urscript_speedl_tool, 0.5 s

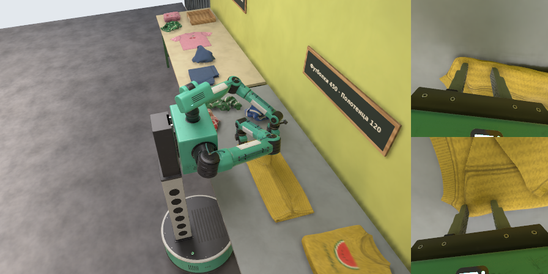R 164 1481 1502, -1 100 0, 23 0 -97, 41. L 381 1480 1545, -9 100 -2, 23 0 -97, 42. Base. Camera 2297, -4 68 74, 100 6 0

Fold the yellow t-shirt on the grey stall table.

speedl(in_tool([0.000, 0.012, 0.000, -0.01, 0.01, 0.00]), a=5) # right
rq_move(194) # right
speedl(in_tool([0.000, 0.010, 0.001, 0.00, 0.01, 0.00]), a=5) # left
rq_move(196) # left
set_base([0.000, 0.000, 0.000])
